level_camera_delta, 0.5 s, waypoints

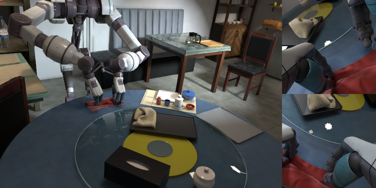R -215 727 1375, -7 91 41, 51 39 -77, 3, tips 21 46 153, 30 69 154, 6 69 155. L -101 773 1460, -16 99 6, -54 -13 83, 2, tips 21 -47 153, 29 -70 154, 6 -68 153. Base. Camera 794, 4 43 90, 100 -9 0

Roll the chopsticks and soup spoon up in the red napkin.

R499500499500500500501t500500500i500500500m500500500 L497502505496500498516t500507500i500492500m500486502 B500500500
